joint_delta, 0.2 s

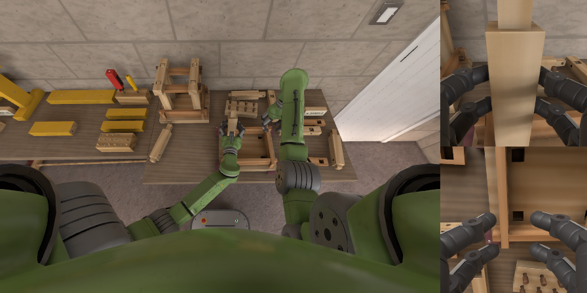R joints 6 -11 78 43 57 -144 -40, 514 -240 200, -1 0 -100, -3 100 0, 32, tips 18 -24 147, 18 24 146, -18 24 147, -18 -24 147. L joints -47 -18 29 76 -69 -49 -171, 543 -60 170, 99 -10 -14, -10 -100 0, 36, tips 19 24 146, 18 -27 146, -18 -26 146, -18 25 146. Torso joints 793. Base. Head 0 63. Camera 96 -1 819, 45 0 -89, 0 -100 0

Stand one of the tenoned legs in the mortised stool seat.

R500500500500500500500499t500500500i500500501m500500500r500500500 L501506491494486504514485t500472488i500541480m500540480r500461481 B500500500
